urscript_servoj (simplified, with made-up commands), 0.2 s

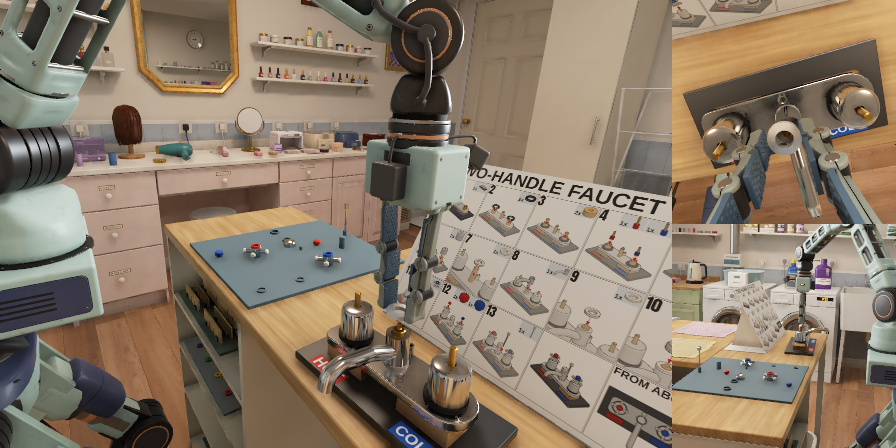R joints 45 32 -3 88 2 60 -53, 396 -397 138, 0 0 -100, 8 -100 0, 31. Torso joints 324. Base. Camera 90 -685 362, 55 77 -31, 82 -57 3
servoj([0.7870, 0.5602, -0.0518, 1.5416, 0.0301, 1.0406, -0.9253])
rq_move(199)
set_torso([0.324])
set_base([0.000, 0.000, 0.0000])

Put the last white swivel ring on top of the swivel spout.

servoj([0.7942, 0.5698, -0.0520, 1.5502, 0.0279, 1.0145, -0.9396])
rq_move(216)
set_base([0.000, 0.000, 0.0001])
